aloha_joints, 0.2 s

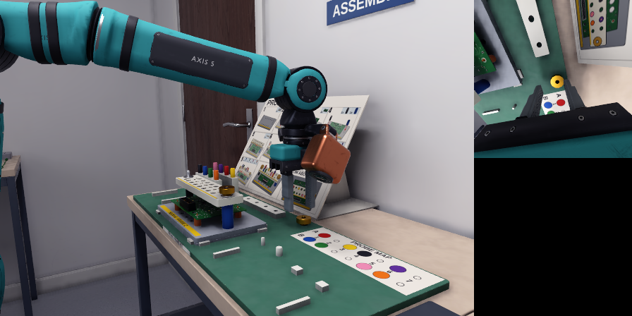R joints 17 3 102 0 75 78, 652 -186 56, -1 0 -100, 100 -9 -1, 42. Camera 178 -729 265, 51 84 -16, 85 -52 -3
[0.304, 0.052, 1.782, -0.003, 1.309, 1.355, 0.38]

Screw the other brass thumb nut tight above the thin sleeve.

[0.305, 0.066, 1.779, -0.003, 1.290, 1.332, 0.38]
